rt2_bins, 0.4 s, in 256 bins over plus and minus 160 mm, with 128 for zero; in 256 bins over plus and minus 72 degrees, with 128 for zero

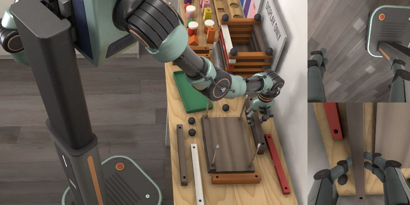R 517 -379 854, 0 0 -100, -76 65 0, 20, tips 0 -20 146, 12 17 147, -12 17 147. L 0 300 706, 0 0 -100, 0 -100 0, 126, tips 0 75 145, 12 -74 147, -12 -74 147. Base. Camera -398 -762 2044, 43 47 -77, 75 -66 1

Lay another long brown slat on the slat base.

0 127 127 136 128 128 128 249 128 144 119 128 115 122 128 115 122 128 128 128 128 128 128 0 128 128 128 128 128 128 128 128 128 128 128 128
